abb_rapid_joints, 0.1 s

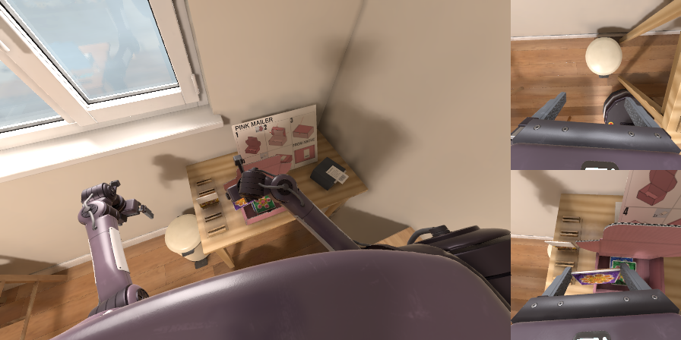R joints 2 15 -29 115 -37 -79 55, 453 -42 198, 45 13 -88, 28 -96 0, 89. L joints 13 6 23 75 -9 -90 -14, 493 393 75, 0 0 -100, 0 -100 0, 110. Torso joints 853. Base. Head -14 55. Camera 125 -17 793, 56 -14 -82, -24 -97 0
T_ROB_R: MoveAbsJ [2.3,14.7,-29.0,114.5,-37.1,-79.5,54.7], vmax, fine, tool0;
T_ROB_R: g_MoveTo 89.4;
T_ROB_L: MoveAbsJ [13.2,5.6,22.6,75.2,-9.4,-89.5,-13.9], vmax, fine, tool0;
T_ROB_L: g_MoveTo 110.0;
Set_torso [852.7];
Set_base [0.0,0.0,0.0];
Set_head [-14.1,54.8];

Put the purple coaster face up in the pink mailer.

T_ROB_R: MoveAbsJ [-3.3,14.1,-18.7,114.7,-39.3,-78.3,52.0], vmax, fine, tool0;
T_ROB_R: g_MoveTo 86.9;
T_ROB_L: MoveAbsJ [13.2,5.6,22.6,75.2,-9.4,-89.5,-13.8], vmax, fine, tool0;
Set_base [-0.1,0.2,0.0];
